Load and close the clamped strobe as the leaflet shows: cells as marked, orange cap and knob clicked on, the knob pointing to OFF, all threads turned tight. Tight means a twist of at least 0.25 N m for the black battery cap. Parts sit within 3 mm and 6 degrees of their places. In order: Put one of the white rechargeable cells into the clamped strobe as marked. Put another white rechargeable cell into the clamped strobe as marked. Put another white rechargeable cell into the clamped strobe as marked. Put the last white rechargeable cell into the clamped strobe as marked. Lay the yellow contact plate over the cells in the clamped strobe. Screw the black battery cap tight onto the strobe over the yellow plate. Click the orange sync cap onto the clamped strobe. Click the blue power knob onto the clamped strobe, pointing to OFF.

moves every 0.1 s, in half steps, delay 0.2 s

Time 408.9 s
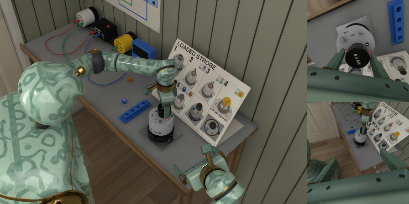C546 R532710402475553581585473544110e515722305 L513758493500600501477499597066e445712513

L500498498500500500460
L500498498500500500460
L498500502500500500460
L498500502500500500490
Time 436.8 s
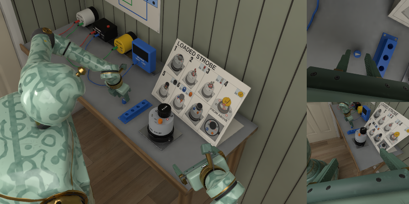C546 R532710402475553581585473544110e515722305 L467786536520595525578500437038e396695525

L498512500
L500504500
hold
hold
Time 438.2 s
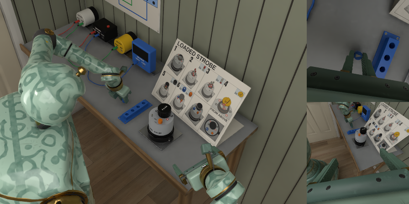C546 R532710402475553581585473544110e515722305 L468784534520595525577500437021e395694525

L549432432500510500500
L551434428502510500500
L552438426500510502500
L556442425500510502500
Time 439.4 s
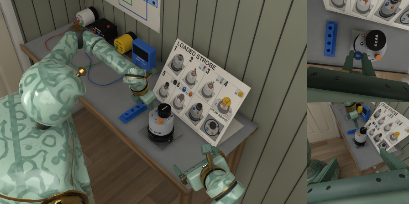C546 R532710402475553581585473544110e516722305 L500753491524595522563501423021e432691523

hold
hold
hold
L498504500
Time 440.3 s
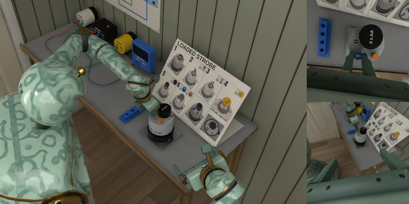C546 R532710402475553581585473544110e515722305 L501759489525595522563501422021e433693523

L500510500
L500508500
hold
L498508500498502500500
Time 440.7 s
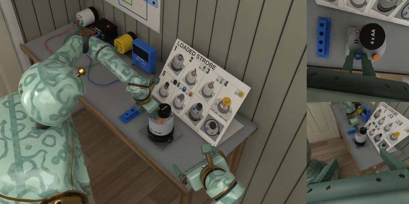C546 R532710402475553581585473544110e515722305 L501760489525594522563501422021e433694523

hold
hold
L498512500
L498518500
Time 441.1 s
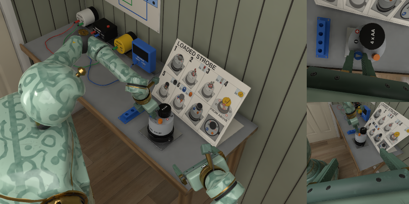C546 R532710402475553581585473544110e515722305 L501760489526594521562500422021e433694523

L498520500
L500522500
hold
hold
L498514500
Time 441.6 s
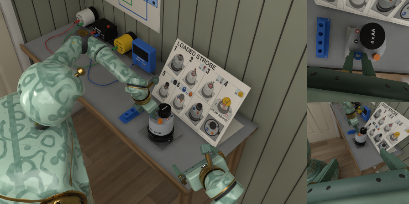C546 R531710401475553581585473544110e515722305 L501761489526594522563500422021e433694523

L498506500
L498500500
L500496500
hold
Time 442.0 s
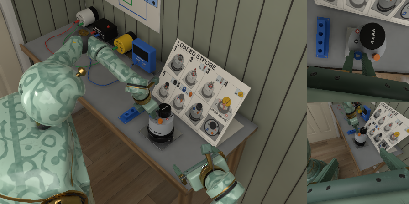C546 R532710402475553581585473544110e515722305 L501761489526594521562500422021e433694523

hold
hold
L500496500502500500527
L500494500
hold
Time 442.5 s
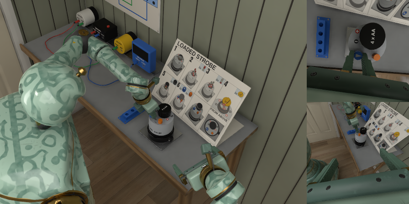C546 R532710402475553581585473544110e516722305 L501760489525594521562501422039e433694523

hold
hold
L498496500
L498482500
L496460500
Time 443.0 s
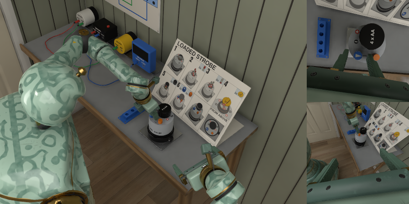C546 R532710402475553581585473544110e515722305 L501760489525594521562501422048e433694523

L490440496
L482424493
L471418487
L459422484
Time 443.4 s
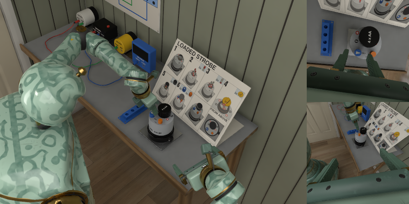C546 R532710402475553581585473544110e515722305 L499748489525594521563501422048e431689524

L455434482e478462503
L461448484
L473468489
L486486495
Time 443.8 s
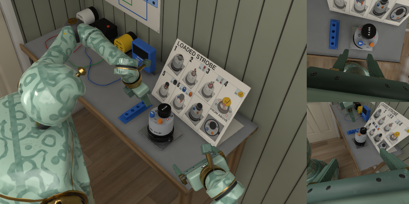C546 R532710402475553581585473544110e515722305 L491734485526594521563500422048e426681524

hold
hold
hold
hold
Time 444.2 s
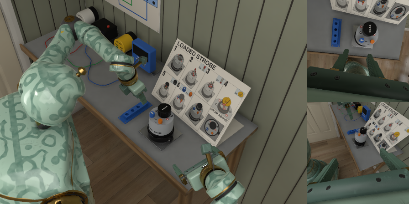C546 R532710402475553581585473544110e515722305 L490732484525594521563500422048e425680525

hold
hold
hold
hold
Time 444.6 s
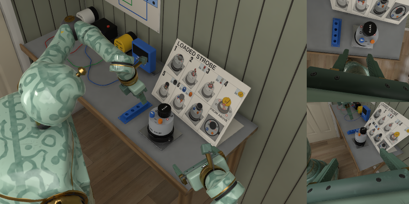C546 R532710402475553581585473544110e515722305 L490732484525594521563500422048e425680525

hold
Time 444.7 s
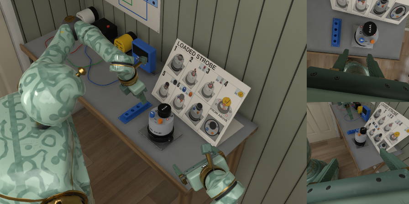C546 R532710402475553581585473544110e515722305 L490732484525594521563500422048e425680525

hold
hold
hold
hold
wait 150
done
